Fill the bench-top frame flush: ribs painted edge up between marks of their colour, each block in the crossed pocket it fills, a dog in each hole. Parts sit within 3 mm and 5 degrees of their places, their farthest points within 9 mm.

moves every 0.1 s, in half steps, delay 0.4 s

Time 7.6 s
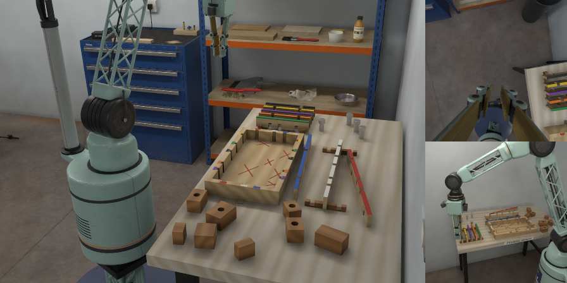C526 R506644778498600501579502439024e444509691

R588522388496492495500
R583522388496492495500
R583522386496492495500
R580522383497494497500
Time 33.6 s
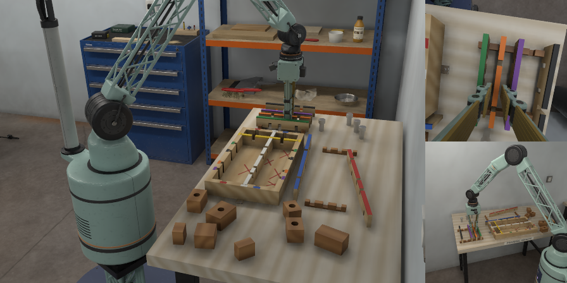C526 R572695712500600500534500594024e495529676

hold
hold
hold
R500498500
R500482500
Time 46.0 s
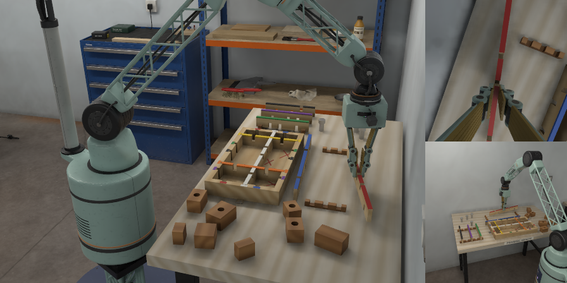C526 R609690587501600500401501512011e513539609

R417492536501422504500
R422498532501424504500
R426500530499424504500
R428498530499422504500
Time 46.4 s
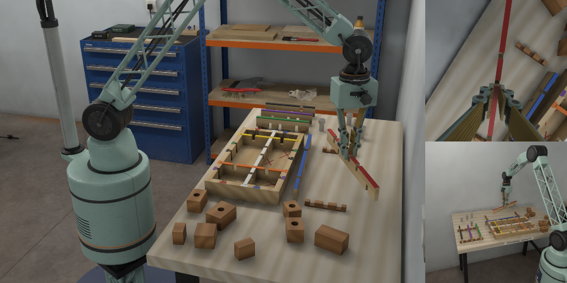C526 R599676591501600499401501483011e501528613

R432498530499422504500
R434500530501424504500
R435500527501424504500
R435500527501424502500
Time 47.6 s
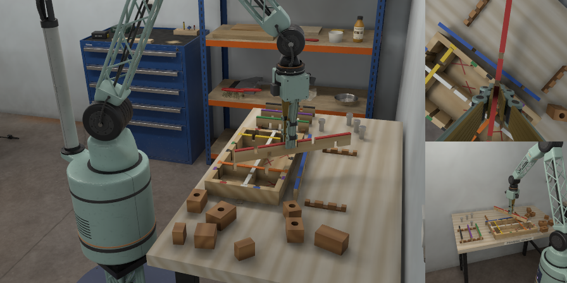C526 R555675610501600500528499404011e470508624

R413502535501438504500
R416506534501450504500
R430514529503470503500
R441522525
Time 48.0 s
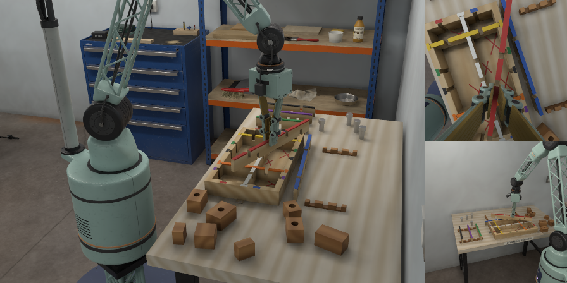C526 R540675617501600499575499434011e459504628

R461524516
R482522509
R494512502
R501506502501500502500
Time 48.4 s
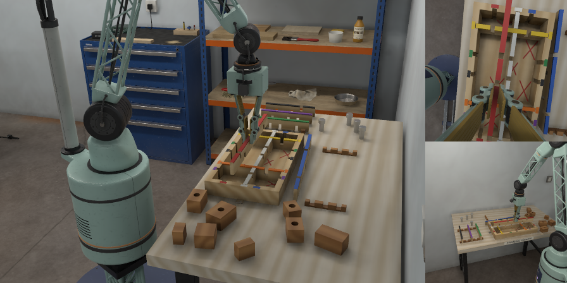C526 R523677624501600499594498465011e448500631

hold
R502498499
hold
R500502500500500500500
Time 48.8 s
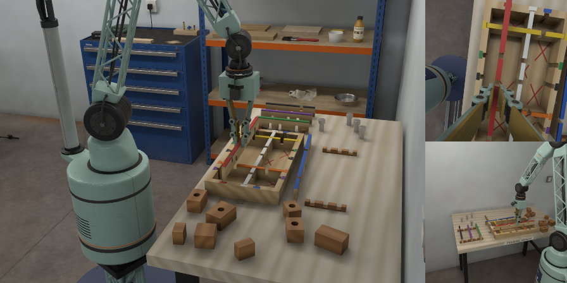C526 R518681627500600500594500466011e449500631

R500506500
R500508500
R500510500
R500512500
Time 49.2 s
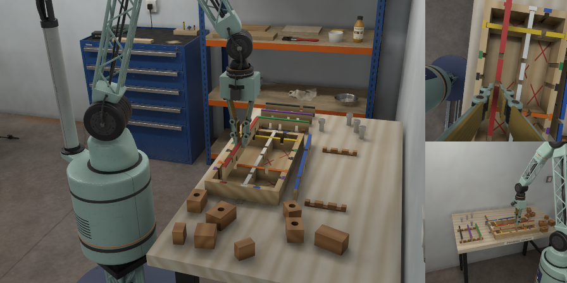C526 R518681627500600500594500466011e449500631

R500512500
R500510500
R500510500
R500510500
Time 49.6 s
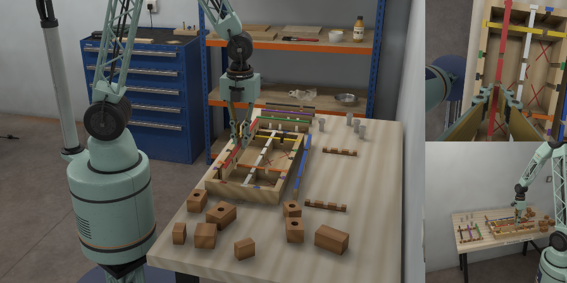C526 R518683627500600500594500466011e451501631

R500510500
R500512500
R500512500
R500510500
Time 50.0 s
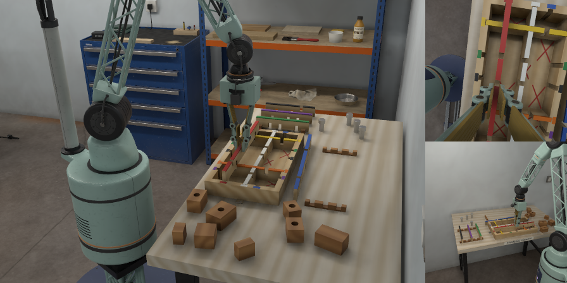C526 R518685627500600500594500466011e454502631

R500510500
R500510500
R500512500
R500510500
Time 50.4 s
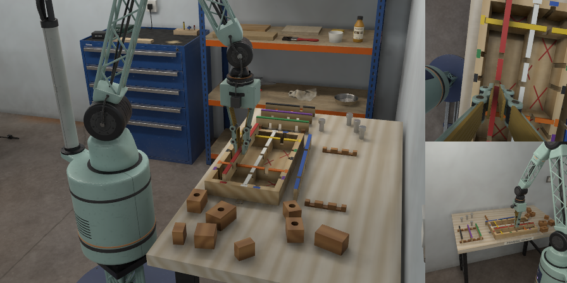C526 R518688627500600500594500466011e456503631

R500510500
R501510502
R501514502
R500514500
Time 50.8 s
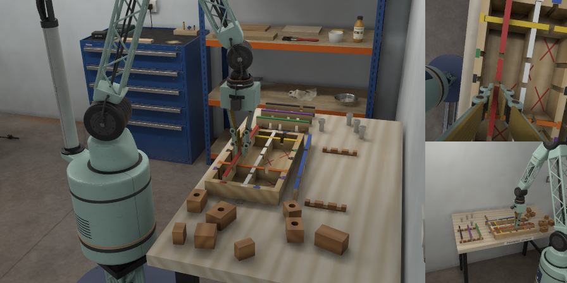C526 R518690627500600500594500466011e459503631

R500514500
R500514500
R500514500
R500510500
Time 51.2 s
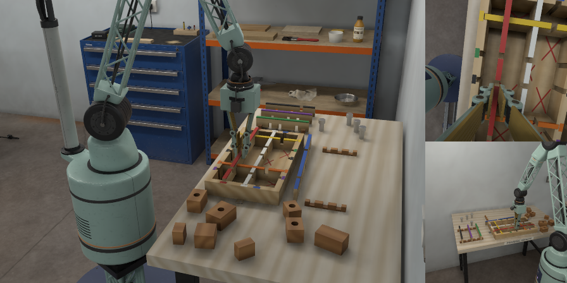C526 R518692627500600499594500466011e461504631

hold
hold
R500500500500500500500
hold
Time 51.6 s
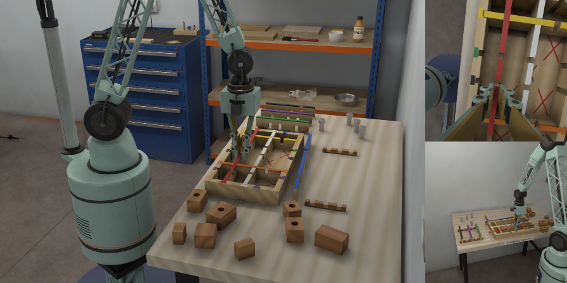C526 R518695627499600499594500466011e464505631

hold
hold
R500500500500500500513
hold
hold
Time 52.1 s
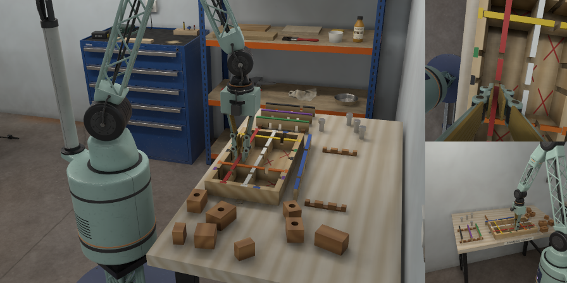C526 R518695627500600500594500466011e464505631

hold
hold
hold
R500494500
R500482500
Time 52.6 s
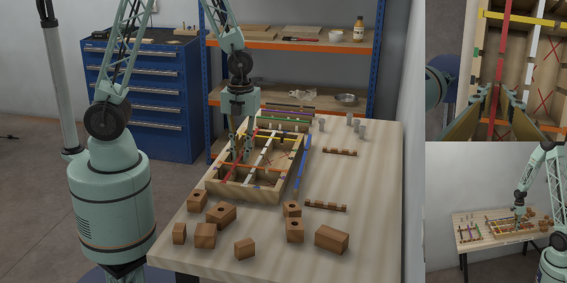C526 R518695627500600500594500466024e464505630

R502462506
R510442522501504502500
R523434547500510500500
R538450578500522500500
R549472602501532502500
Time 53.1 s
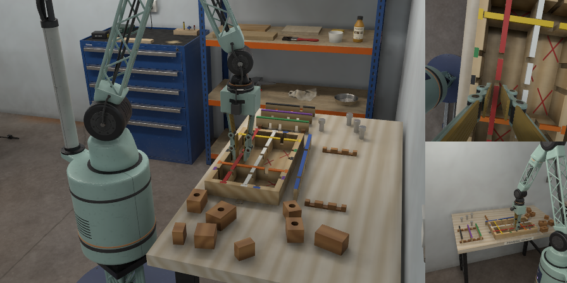C526 R518693627500600500594500466024e462505631

R555492614503538501500
R556500618503544501500
R557500620504548499500
R558502622506552498500
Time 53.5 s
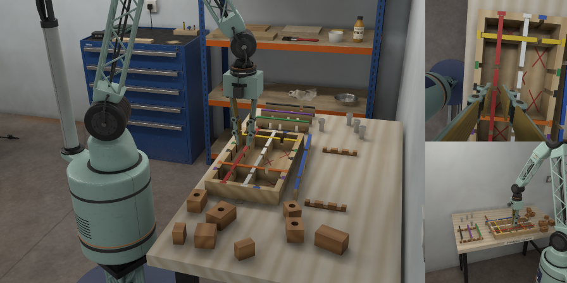C526 R522681635500600499591499459024e453501635

R555502620506554498500
R555504620506556498500
R557502620506558498500
R555500620506558498500
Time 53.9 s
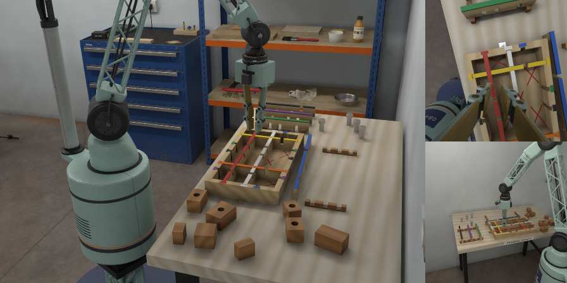C526 R534680659499600497574499433024e461504646

R557502620506558498500
R557504620505556496500
R557502620505554496500
R557502620503550497500
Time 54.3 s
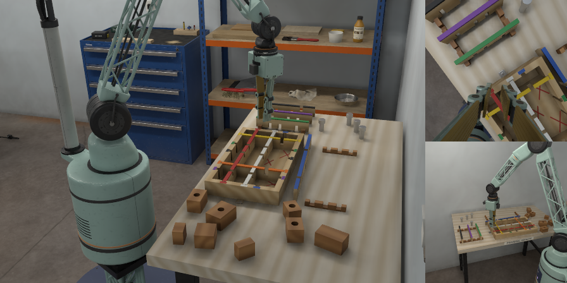C526 R545680683499600498543498410024e469509658

R557504620504548499500
R555506619506542498500
R552506611506536498500
R548510600505528496500
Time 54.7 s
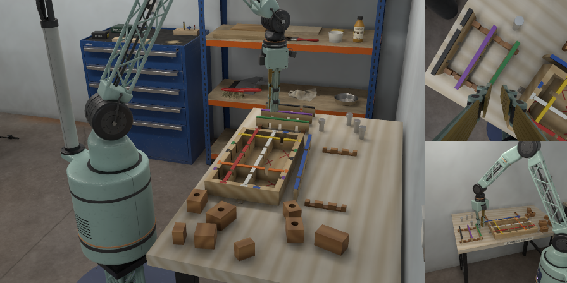C526 R557680707499600498504498400024e478516670

R539522582503518497500
R526530556503510497500
R516530533
R507524513
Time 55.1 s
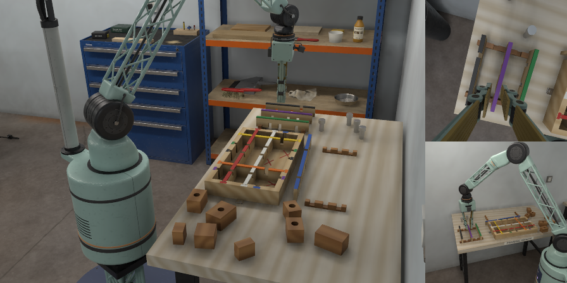C526 R568680730499600498474498403024e487525683

hold
R500506500
hold
hold
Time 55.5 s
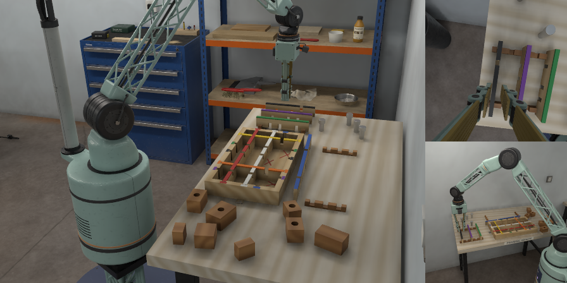C526 R574685743499600498465498406024e493533692

R500512500
R500524500
R500536500
R500536500
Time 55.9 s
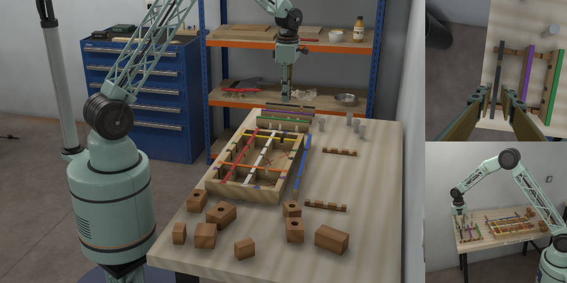C526 R574686743500600499465500406024e493533692

R500528500
R500518500
R500508500
hold
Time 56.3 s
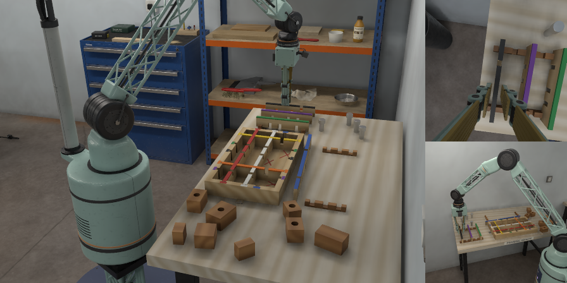C526 R574691743500600500465500406024e495535693

hold
hold
R500502500500500500476
hold
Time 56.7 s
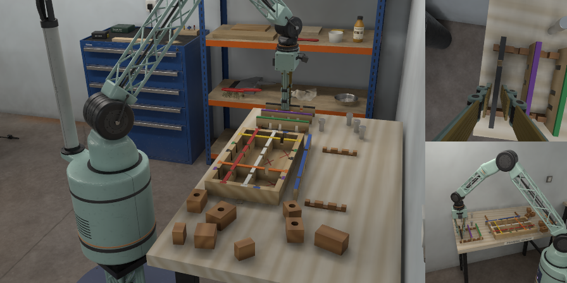C526 R574695743500600500465500406024e496537694

R500502500
hold
hold
R500498500
R500484500
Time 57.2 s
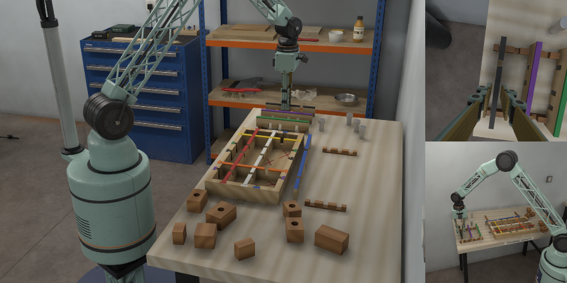C526 R574695743500600500465500406019e497537694

R499464498
R498438494
R495422485
R483422457
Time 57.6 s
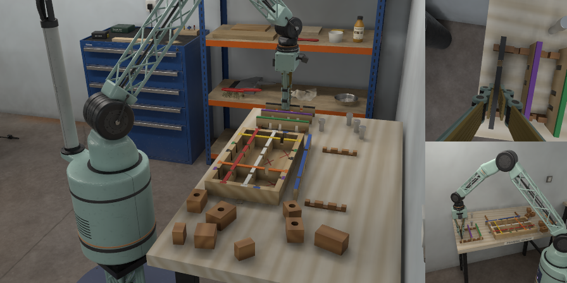C526 R574695743500600500465500406011e497537694

R472436427
R463462401
R458482388
R454498381
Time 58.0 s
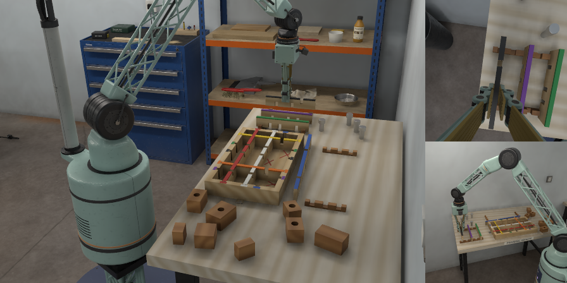C526 R574684742501600500465500406011e492532690

R453498379497500503500
R453500379
R455500378
R453500379
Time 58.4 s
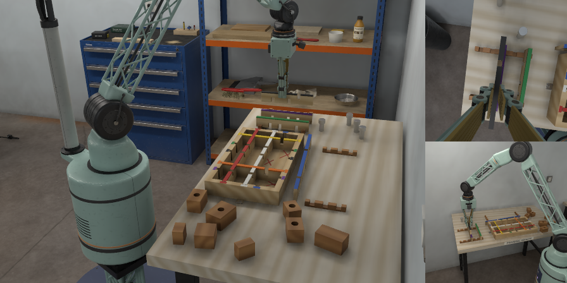C526 R567675724501600501465502406011e482520677

R453500379
R453500379
R455500378
R453500379
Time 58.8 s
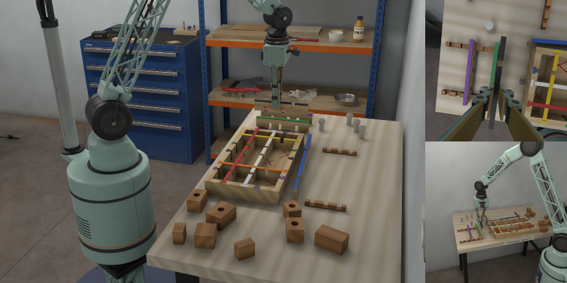C526 R557675699501600502466502406011e474513663

R455500380
R455500378
R453500379
R455504384
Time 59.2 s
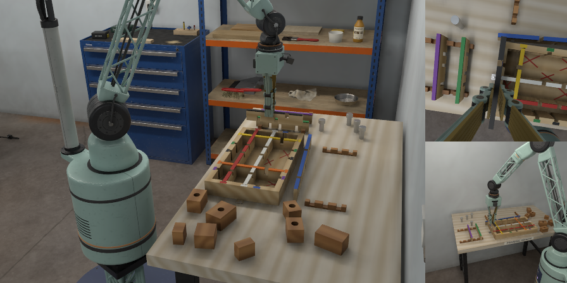C526 R547675674501600502466502406011e466507651

R459508391
R465518408
R473524429
R485526459
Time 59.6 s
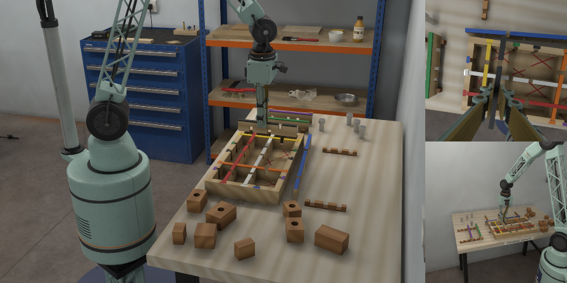C526 R538675650501600503466503406011e458503640

R493524481
R501514496
hold
hold
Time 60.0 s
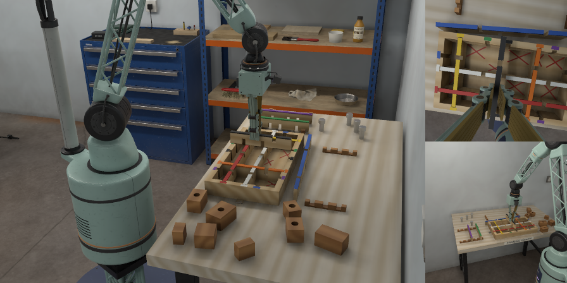C526 R530678631501600502465502406011e455502632

R500500500
R500504500
R500506500501500497500
R500510500
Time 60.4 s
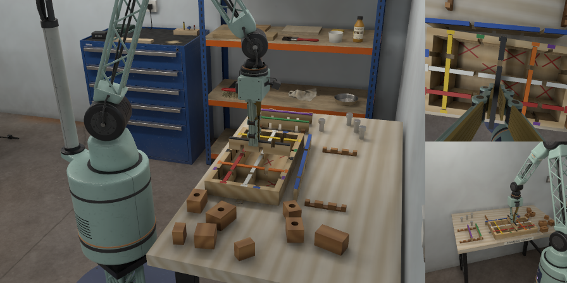C526 R529681628500600500466500406011e458503632

R499510498
R500512500
R500510500
R500510500
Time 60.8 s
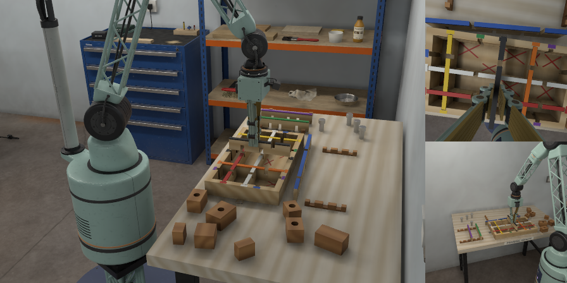C526 R530682628500600500466500406011e458503632

R500510500
R500512500
R500512500
R500512500
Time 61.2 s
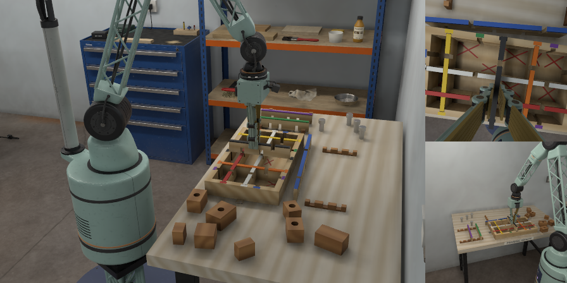C526 R530684628501600500466501406011e460504631

R500510500
R500510500
R500512500
R500512500
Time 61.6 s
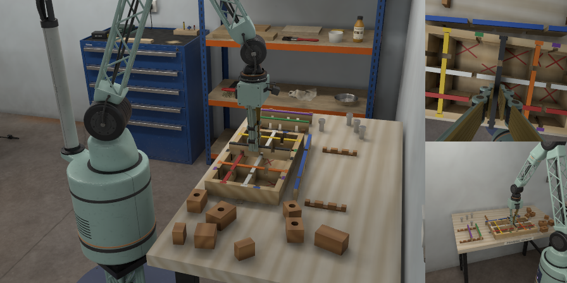C526 R530687628501600500466501406011e462505631

R500510500
R500510500
R500514500
R500514500
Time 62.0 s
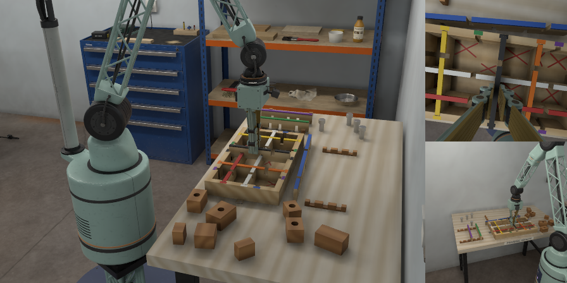C526 R529689628501600500466501406011e464506631

R500514500
R500516500
R500516500
R500514500
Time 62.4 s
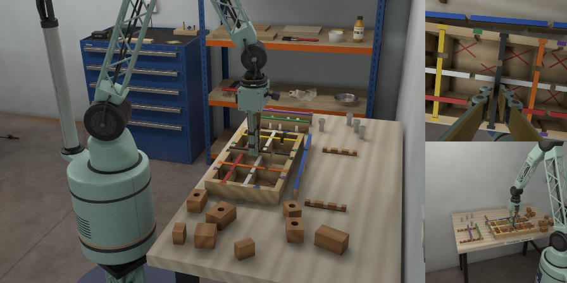C526 R530691628501600500466501406011e466506631

R500512500
R500510500
hold
hold
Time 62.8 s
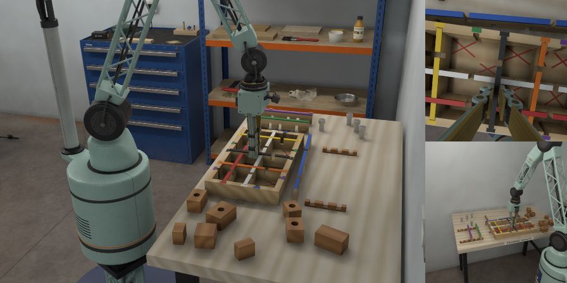C526 R530694628500600500466501406011e469507631

R500500500
hold
hold
hold
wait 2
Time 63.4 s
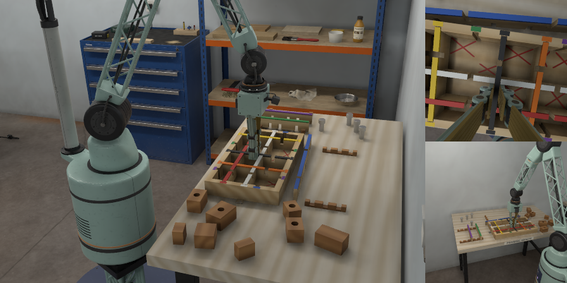C526 R530695628501600500466501406011e470508631

hold
hold
R500500500500500500513
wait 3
R500496500
R500484500
R504468499500502500500
